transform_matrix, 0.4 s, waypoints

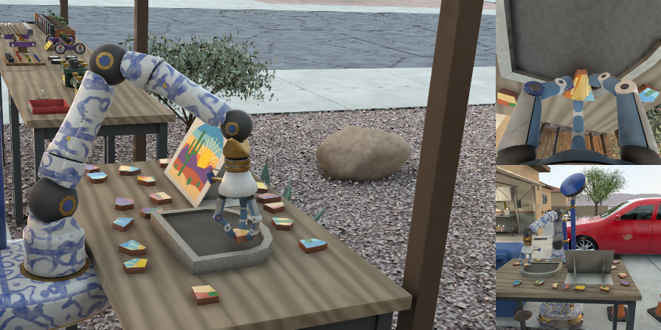R 458 -166 70, 5 -9 -99, 99 -12 6, 35, tips 0 -19 146, 22 13 146, -28 16 146. Base. Camera -163 -1552 709, 40 87 -30, 92 -40 6
matrix: 0.122 0.991 0.051 0.458 0.989 -0.117 -0.088 -0.166 -0.081 0.061 -0.995 0.070; gripper: 0.035; thumb: 0.000 -0.019 0.146; index: 0.022 0.013 0.146; middle: -0.028 0.016 0.146
base: 0.000 0.000 0.000

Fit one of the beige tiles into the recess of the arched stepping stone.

matrix: 0.114 0.992 0.053 0.460 0.990 -0.108 -0.094 -0.167 -0.088 0.063 -0.994 0.056; gripper: 0.021; thumb: 0.000 -0.008 0.141; index: 0.008 0.005 0.140; middle: -0.013 0.006 0.140
